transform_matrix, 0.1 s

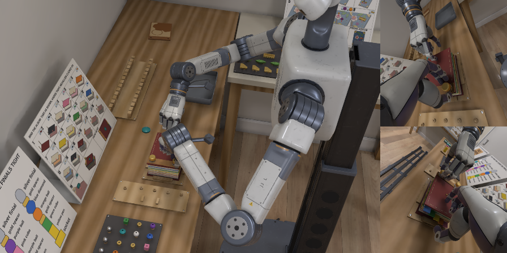R 449 -24 70, 1 18 -98, 9 98 18, 41, tips 15 8 117, 15 86 118, 6 43 74, -10 40 66, -21 39 60. L 416 125 90, 0 0 -100, -29 96 0, 27, tips 16 -25 124, 24 -68 125, 6 -68 125, -10 -40 64, -22 -40 56. Base. Camera 230 1342 1325, 9 -75 -66, -98 -17 6
right matrix: -0.996 0.088 0.014 0.449 0.089 0.980 0.176 -0.024 0.002 0.177 -0.984 0.070; gripper: 0.041; thumb: 0.015 0.008 0.117; index: 0.015 0.086 0.118; middle: 0.006 0.043 0.074; ring: -0.010 0.040 0.066; little: -0.021 0.039 0.060
left matrix: -0.956 -0.292 -0.005 0.416 -0.292 0.956 0.003 0.125 0.004 0.004 -1.000 0.090; gripper: 0.027; thumb: 0.016 -0.025 0.124; index: 0.024 -0.068 0.125; middle: 0.006 -0.068 0.125; ring: -0.010 -0.040 0.064; little: -0.022 -0.040 0.056
base: 0.000 0.000 0.000

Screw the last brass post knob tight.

right matrix: -0.996 0.088 0.014 0.449 0.089 0.980 0.175 -0.024 0.002 0.176 -0.984 0.070; thumb: 0.015 0.009 0.118
left matrix: -0.691 -0.723 0.001 0.417 -0.723 0.691 0.006 0.124 -0.005 0.003 -1.000 0.091; gripper: 0.028; index: 0.023 -0.068 0.125; ring: -0.010 -0.040 0.065
